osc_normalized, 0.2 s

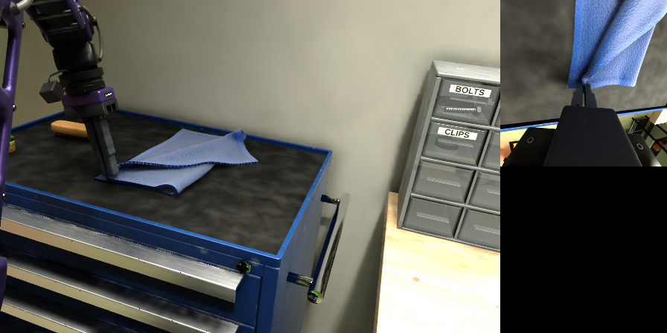R 477 185 987, 1 -26 -97, 2 -97 26, 3. Camera -83 -247 1304, 88 27 -40, 33 -94 8

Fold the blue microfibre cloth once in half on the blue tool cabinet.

[-0.001, 0.002, 0.003, -0.013, -0.012, 0.000, 0.59]
